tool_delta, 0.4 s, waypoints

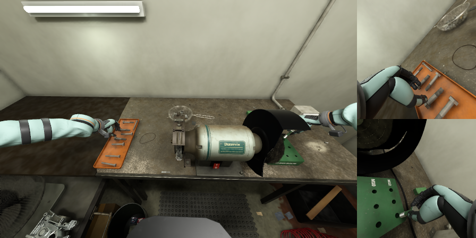R 556 439 387, 2 100 4, -50 -2 87, 11, tips 13 28 104, 18 50 105, 3 54 105. L -332 482 414, 2 99 10, -9 10 -99, 24, tips 13 -21 105, 17 -58 105, 3 -58 105. Base. Head 2 40. Camera 550, 0 68 73, 100 0 0

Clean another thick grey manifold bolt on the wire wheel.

R500500500500500500489t499511496i499496498m501492497 L500500500500500500501t500501500i500501500m500500500 B500500500
